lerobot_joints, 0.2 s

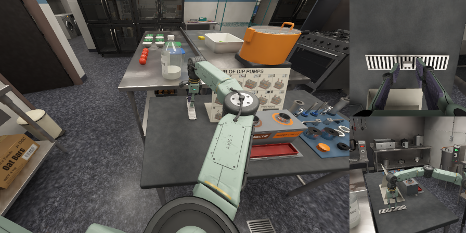R joints 18 101 -97 56 -77 91 -70, 881 114 851, 1 0 -100, 95 31 1, 39. Torso joints 600. Base. Camera 234 25 1334, 69 22 -69, 30 -95 0
{"j1.pos": 18.2, "j2.pos": 101.1, "j3.pos": -96.6, "j4.pos": 56.5, "j5.pos": -77.5, "j6.pos": 90.5, "j7.pos": -70.1, "grip.pos": 33, "t1.pos": 600.2, "forward.pos": 0.0, "left.pos": 0.0, "turn_left.pos": 0.0}

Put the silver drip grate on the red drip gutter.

{"j1.pos": 18.4, "j2.pos": 100.2, "j3.pos": -97.0, "j4.pos": 57.2, "j5.pos": -77.9, "j6.pos": 89.5, "j7.pos": -69.8, "grip.pos": 33, "t1.pos": 600.2, "forward.pos": 0.0, "left.pos": -0.1, "turn_left.pos": 0.0}
